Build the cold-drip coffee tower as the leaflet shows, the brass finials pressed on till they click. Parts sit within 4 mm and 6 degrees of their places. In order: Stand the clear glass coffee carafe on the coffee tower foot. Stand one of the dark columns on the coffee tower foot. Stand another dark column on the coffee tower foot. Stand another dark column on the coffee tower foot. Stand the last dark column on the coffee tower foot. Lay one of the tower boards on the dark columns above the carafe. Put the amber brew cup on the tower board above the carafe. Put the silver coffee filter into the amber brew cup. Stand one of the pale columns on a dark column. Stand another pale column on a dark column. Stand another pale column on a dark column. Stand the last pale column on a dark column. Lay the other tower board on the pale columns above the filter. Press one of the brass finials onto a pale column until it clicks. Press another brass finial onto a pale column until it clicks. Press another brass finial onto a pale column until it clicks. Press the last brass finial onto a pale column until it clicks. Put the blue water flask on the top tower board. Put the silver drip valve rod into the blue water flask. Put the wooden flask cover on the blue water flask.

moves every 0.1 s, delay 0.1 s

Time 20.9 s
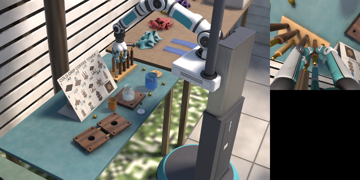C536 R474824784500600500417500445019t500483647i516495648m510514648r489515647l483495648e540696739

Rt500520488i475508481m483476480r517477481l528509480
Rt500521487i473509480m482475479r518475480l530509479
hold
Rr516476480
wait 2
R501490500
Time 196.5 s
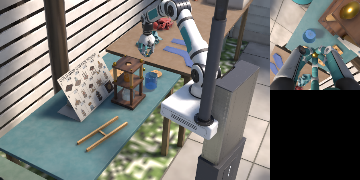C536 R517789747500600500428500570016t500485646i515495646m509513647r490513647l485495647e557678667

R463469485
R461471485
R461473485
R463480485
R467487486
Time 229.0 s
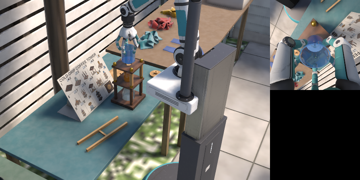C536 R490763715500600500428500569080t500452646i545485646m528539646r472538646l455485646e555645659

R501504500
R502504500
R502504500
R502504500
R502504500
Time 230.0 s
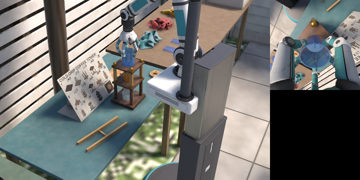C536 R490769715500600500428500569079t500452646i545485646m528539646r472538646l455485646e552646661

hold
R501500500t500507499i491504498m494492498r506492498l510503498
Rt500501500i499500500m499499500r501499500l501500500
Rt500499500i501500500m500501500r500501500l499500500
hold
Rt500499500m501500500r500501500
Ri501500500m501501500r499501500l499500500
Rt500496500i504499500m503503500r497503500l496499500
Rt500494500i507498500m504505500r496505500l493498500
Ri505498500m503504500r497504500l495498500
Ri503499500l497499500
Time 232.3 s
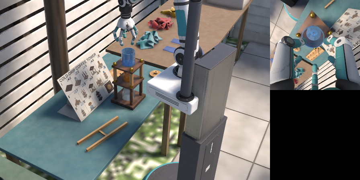C536 R486752725500600500428500569083t500451647i547485646m530540646r470540646l452485646e554645661

R482520545t500511500i489504500m493491500r507491500l511504500
R483525543t500511500i489504500m493491500r506491500l511504500
R485529540t500511500i489504500m493491500r506491500l511504500
R486532538t500511500i489504500m493491500r507491500l511503500
R486536536t500510500i489503500m493491500r507491500l511503500
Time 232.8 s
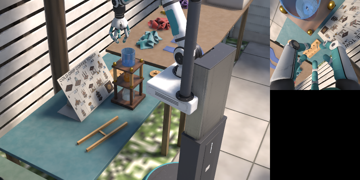C536 R476765750501600499428501569049t500468647i531490647m519527646r480527646l469490647e538656680

R487539533t500505500i495501500m497496500r503497500l505501500
R489542530t500504500i496501500m497496500r503496500l505502500
R490543527t500503499i496501499m498497499r502497499l503501499
R491546523t500506497i491503496m495493496r505493496l509503496
R492548520t500500501i499500500m500499500r501499500l501500500
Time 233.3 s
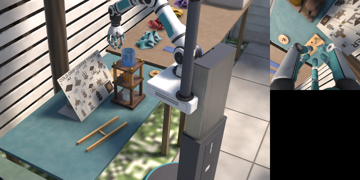C536 R469788767501600499428501569030t500478646i521493646m513519646r486519646l478493646e527674698

R495548515t500498501
R497545510
R499538505i502500501
R500530502
R501520500
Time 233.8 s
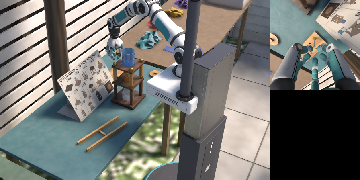C536 R466812773501600499428501569030t500477647i521493647m513518646r487519646l479493646e520691707

R501511500
R501504499
hold
hold
hold
hold
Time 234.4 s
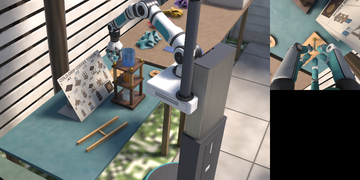C536 R466817773500600500428500569030t500477647i522493647m513518646r487519646l479493646e519695709

hold
R500499500
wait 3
R502504500
R504510500
R503514500
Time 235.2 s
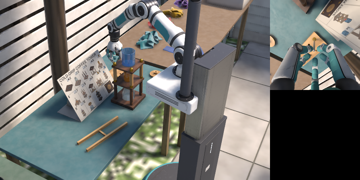C536 R466818774500600500428500569030t500477647i522493647m513518646r487519646l479493646e518696709

R502514500
R501511500
R502507499
hold
R501499500
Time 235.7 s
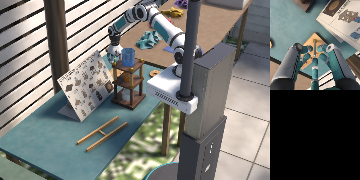C536 R467825774500600500428501569030t500477647i522493647m513518646r487519646l479493646e518700711

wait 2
Rt500502500i498500500m499499500r500499500l501501500
Rt500505500i495501500m497497500r502497500l504502500
Ri495502500m497496500
Rt500505500i495502500m497496500r502497500l505501500
Rt500505500i495502500m497496500r502496500l505501500
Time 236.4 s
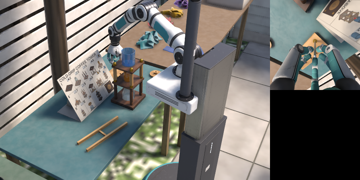C536 R467825774500600500428500569024t500481647i518494647m511516647r488517646l481494647e518700711

Rt500505500i494502499m497496500r502496500l505501500
Rt500505500i494502499m497496500r503496500l505502500
Rt500505500i495502500m497496500r503496500l505502500
Rt500505500i495501500m497495500r503496500l505502500
Rt500506500i495502500m497495500r503496500l506502500
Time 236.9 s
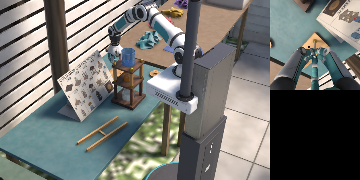C536 R467825774500600500428500569010t500488647i511497647m507511647r491512647l488496647e518700711

Rt500506499i493502501m496494500r503496499l508502501
Rt500502499i496501500m498497498r502498499l504501499
Rt500505496i492502494m495492494r505494496l509503493
Rt500510494i486505489m491487490r508489492l515505488
Rt500512492i483506486m489485488r510486489l518506486
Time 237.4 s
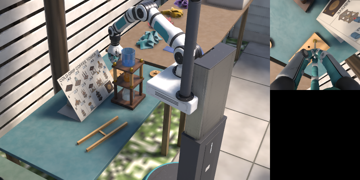C536 R467824774500600500428500569005t500491647i508497649m506509648r493510647l490497649e518700711

Rt500511493i484506488
R501499499i484505489r509488491l518506488
Rl517506489
hold
R501497500
R501491500
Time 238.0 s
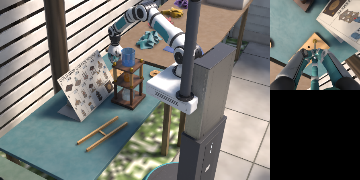C536 R467825774500600500428500569003t500492646i507497647m506508647r493509646l491497647e518700711

R501482500
R501469499
R501457499
R502450498
R503448497500500500500
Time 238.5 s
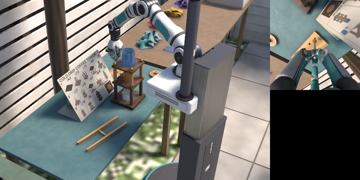C536 R466812774500600500428500569003t500492646i507497647m506508647r493509646l491497647e520692708

R503448494
R505449490
R506449486
R508450483
R509452480
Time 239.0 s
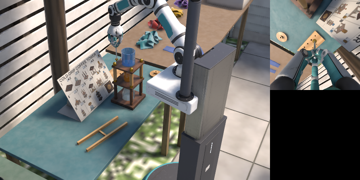C536 R468784769500600501428499569003t500492646i507497647m506508647r493509646l491497647e526675699

R510453478
R511454475
R512455474
R512457472
R513458471
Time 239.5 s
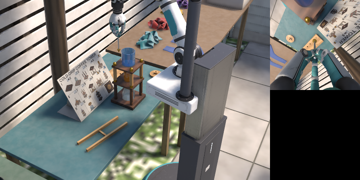C536 R473758757500600501428499569003t500492646i507497647m506508647r493509646l491497647e536659684

R514459470
R514461468t500510494i484506489m489487489l518506488
R515463466
R516465464
R517468462
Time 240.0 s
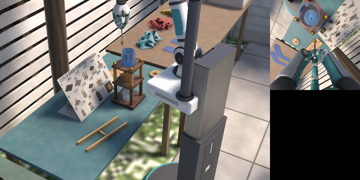C536 R480736739500600501428499569003t500492646i507497647m505508647r493509646l491497647e549648667

R517472461
R517482463
R515494467
R511512476
R507528486
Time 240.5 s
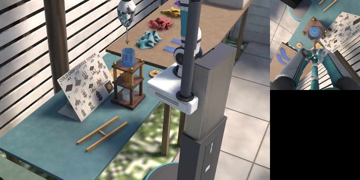C536 R489725719500600501428499569003t500492646i507497647m505508647r493509646l491497647e563643652

R503538495
R501541499
R501537500
R502529500
R502518500
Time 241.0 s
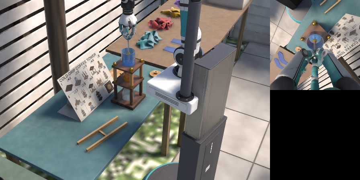C536 R490744715500600500428500569003t500492646i507497647m505508647r493509646l491497647e561643653

R502510500
R501504501
hold
hold
hold
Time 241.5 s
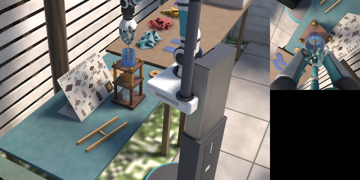C536 R490750715500600500428500569003t500492646i507497647m505508647r493509646l491497647e560644655

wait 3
R501506500
R500512500
R500514501
R501512500
R502511500
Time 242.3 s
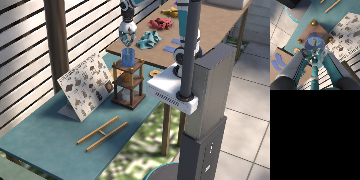C536 R490755715500600500428500569003t500492646i507497647m505508647r493509646l491497647e558644656

R503510500
R502506500t500509495r510488491
hold
R502499500
hold
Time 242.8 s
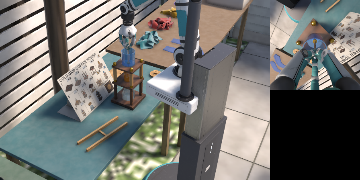C536 R490759715500600500428500569003t500492646i507497647m505508647r493509646l491497647e556645658

hold
hold
hold
R502500500
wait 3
Rt500505498i492503495m494494496r505494496l510504495
Rt500499500i499500500m500499500r500499500l501500500
Ri501500500m500501500r500501500l499500500
Rm500500499
Rt500500499i500500499m500501499r500501499l499500499
Rt500499499i501500499r499501499
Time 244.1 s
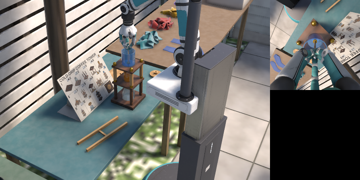C536 R490759715500600500428500569006t500490647i509497647m507509647r492510647l489496648e556645658

Rt500495499i505499499m503504499r497504499l495498499
Rt500492500i509498499m504506499r495506500l494498499
Rt500494500i506498500m503504500r497504500l496499499
Rt500497501r500501501
hold
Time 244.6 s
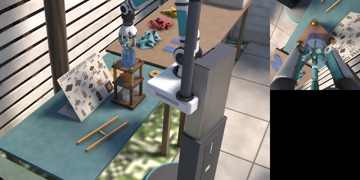C536 R490759715500600500428500569020t500483647i516495646m510514646r489515647l484495646e556645658

hold
Rr501499500
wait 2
R501491500
R502482501t500499500i502500500m501501500r499501500l498499500
R503474502t500495500i505499500m503504500r497504500l495498500
R504471504t500492500i508497500m505507500r495507500l492497500
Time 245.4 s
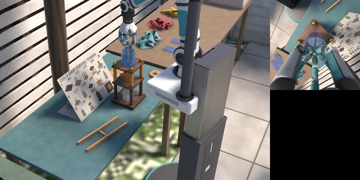C536 R490754715500600500428500569020t500482647i517495646m511515647r490514647l483494646e558644656

R509480513t500490500i510497500m506508500r494509500l490497500
R516493522t500489499i511496500m507509500r493510500l489497500
R521508531r495507500
R524520536t500496500
R524528536
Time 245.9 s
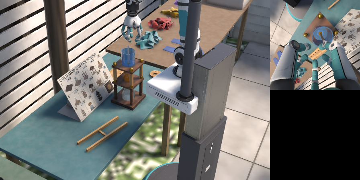C536 R498750726500600500428500569048t500468646i530490646m519526646r481526646l470491646e559644657

R523531535
R523532533
R522533532
R522535531
R521536531
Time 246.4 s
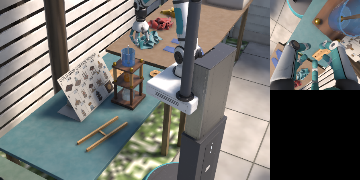C536 R510768745500600499428500569050t500467647i531490646m519526646r481527647l469490646e554648671

R521536530
R521536529
R520537529
R519538528
R519538527
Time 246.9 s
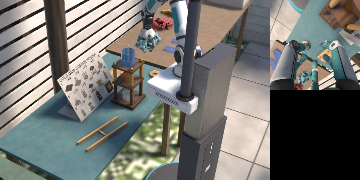C536 R521789762500600499428500569050t500467647i531490646m519526646r481527647l469490646e550657690

R518539527
R518539526
R517540526
R517541524
R516541523
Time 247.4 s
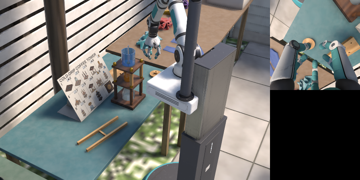C536 R531812777500600499428500569050t500467647i531490646m519526646r481527647l469490646e550672709

R515542522
R514543521
R512542517
R510540513
R506534508
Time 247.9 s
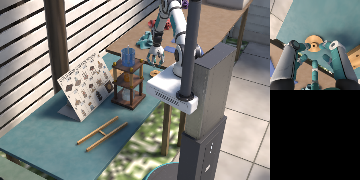C536 R538836789500600499428501569050t500467647i531490646m519526646r481527647l469490646e552693724

R503527504
R501517501
R500510499
R500504498
hold
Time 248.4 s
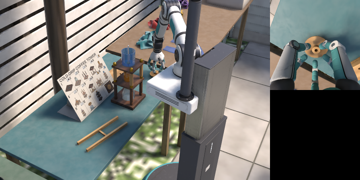C536 R539848791500600500428500569050t500467647i531490646m519526646r481527647l469490646e552705729

hold
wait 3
R499498498
hold
hold
hold
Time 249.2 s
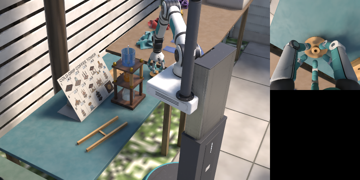C536 R539847790500600500428500569050t500467647i531490646m519526646r481527647l469490646e552704729

R499505498
R498510497
R498511498
R499508499
R500504499
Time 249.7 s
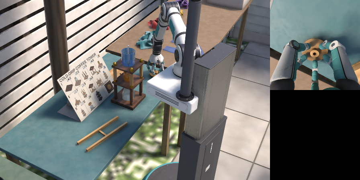C536 R538852790500600500428500569050t500467647i531490646m519526646r481527647l469490646e552707729

hold
hold
R502499499
R502499500t500502500i499500500m499499500r501499500l501500500
Rt500505500i496501500m497496500r503496500l504501500
Rt500508500i493503500m495494500r505493500l508502500
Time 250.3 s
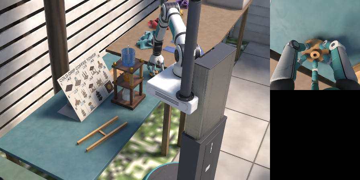C536 R539852790500600500428500569049t500467647i531490646m519526646r481527647l469490646e552708730

Rt500510500i490503500m494492500r506491500l510503500
Rt500511500i489504500m493491500r507491500l511503500
Rt500511500i489504500m493490500r507491500l511504500
Rt500505500i495502500m497496500r503495500l505502500
R501499499t500502499i498501499m499498499r502497499l501500499
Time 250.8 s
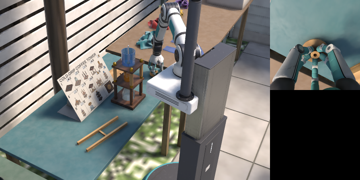C536 R539852790500600500428500569023t500481647i520494647m512516647r488516648l481494647e552708730

Rt500509495i488504493m493490493r508489493l511503494
Rt500515491i480506488m487483487r513483487l519506488
Rt500518489i476508484m485479484r516479483l523507485
Rt500519488i475509483m484478483r517478482l524507484
Ri475509483m484478482l524507484
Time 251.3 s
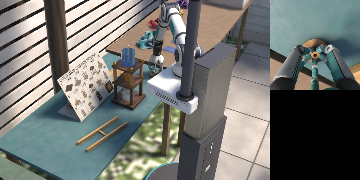C536 R539853790500600500428500569020t500483647i518493646m511515647r489515647l483495646e552708730

Rr517478481
hold
R500497499
R500491499
R500482498
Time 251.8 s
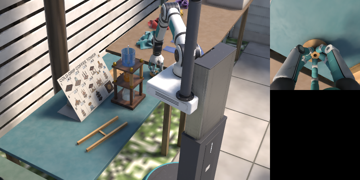C536 R539852790500600500428500569020t500483646i518493646m511515646r489515647l483495646e552708730

R499469497
R498458495i476511484l525506484
R495452491
R493450487
R491451484
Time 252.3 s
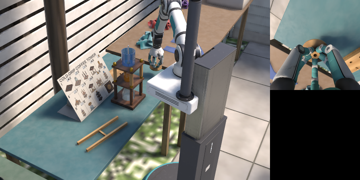C536 R538834788500600500428500569020t500483646i518494646m511515646r489514647l483495646e552693724

R489452482
R487453479r518479481l524505484
R487454478
R486455476
R485456475
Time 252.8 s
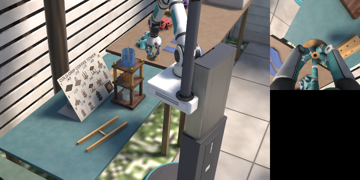C536 R531808778500600501428500569020t500483646i518494646m511515646r489514647l483495646e551672709

R484457474
R484458474
R484459473
R483459472
R483460471i476511483r519479482
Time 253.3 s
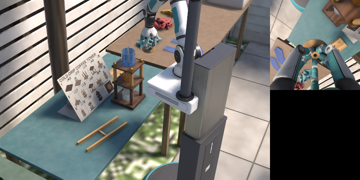C536 R522785764500600501428500569020t500483646i518494646m511515646r489515646l483495646e552657691

R482461470
R482462470
R481463470
R481463469
R481464468
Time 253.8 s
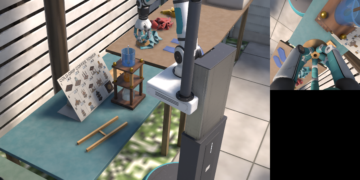C536 R511763748500600501428500569020t500483646i518494646m511515646r489515647l483495646e555648672

R480466467
R479467466
R478470465
R478474464
R479482466
